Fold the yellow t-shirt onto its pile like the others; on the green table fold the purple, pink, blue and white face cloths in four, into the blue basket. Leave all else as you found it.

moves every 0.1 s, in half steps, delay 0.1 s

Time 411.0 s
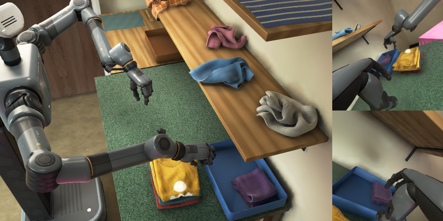C543 R529726426534593512593465510036t517510624i527582625m506543575r487540566e409675380 L471715505511597478423522559025t517482623i526425625m506456575r487460567e395656602

R455486516490474509500 L515416517505490498500
R458490519490474509500 L517416516505490498500
R461492521492474510500 L518416514503490497500
R465494518496474509500 L522418515503490497500e487462488
R465494518500472511500 L524420516503490497500e489464485
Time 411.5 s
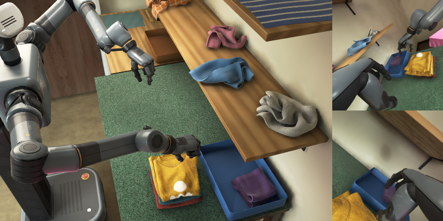C543 R517723431524597510590474535037t517510624i527582625m506543575r487540566e404663380 L475691510515597483418522553025t517482623i526425625m506456575r487460567e391643600

R465494518502472512500 L527418513502490496500e493472484
R466494521502472512500 L531420515502490494500e498476484
R468496521502472512500 L536422517502490494500
R468496521504472512500 L541428517502490496500
R468496519504472512500 L549434518502488496500
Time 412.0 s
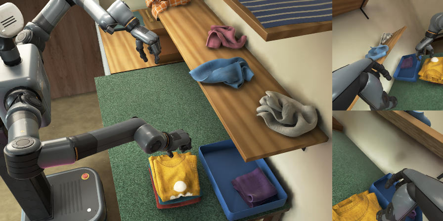C543 R507722436511598515580482557037t517510624i527582625m506543575r487540566e403659380 L484669514520597487414524545025t517482623i526425625m506456575r487460567e389635596

R470496520503472510500 L556440521502488494500
R472496521503474510500 L564448524502490496500e523490464
R474498522502474512500 L572458525501492498500e530494458
R476496523502472512500 L576466525501494498500
R478498521503472510500 L579474523501494498500
